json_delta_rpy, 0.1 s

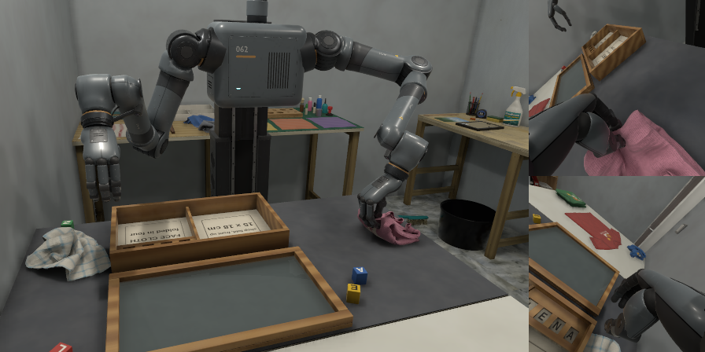R 436 -438 199, -1 1 -100, 100 0 -1, 30, tips 17 24 124, 26 70 125, 6 70 125, -15 70 121. L 451 226 50, 1 14 -99, 0 99 14, 0, tips 15 -36 124, 24 -52 125, 6 -53 125, -13 -48 121. Base. Camera 1278 -391 541, -88 31 -36, 32 95 4

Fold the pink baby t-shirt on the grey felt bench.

{"left": {"position": {"x": 0.6, "y": 3.9, "z": 9.9}, "rotation": {"roll": -0.9, "pitch": -0.2, "yaw": 0.0}}}
